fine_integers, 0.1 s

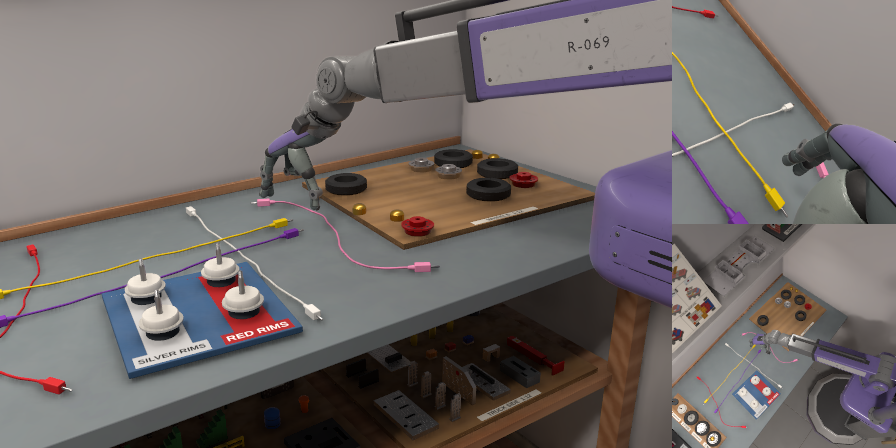R 735 156 71, 0 0 -100, 96 29 0, 92, tips 15 -6 122, 23 100 120, 6 102 123, -9 32 78, -19 32 70. Base. Camera -196 693 447, 77 -52 -37, -57 -82 -3
73476,15592,7149,-18657,-25219,-22,9244,1473,-641,12204,2343,10030,12019,623,10177,12292,-862,3170,7800,-1854,3218,7035,0,0,0

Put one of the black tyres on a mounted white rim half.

76316,10709,7364,-18864,-25066,-69,9273,1479,-630,12200,2338,10035,12034,617,10159,12287,-889,3167,7728,-1806,3229,7038,0,-1,0
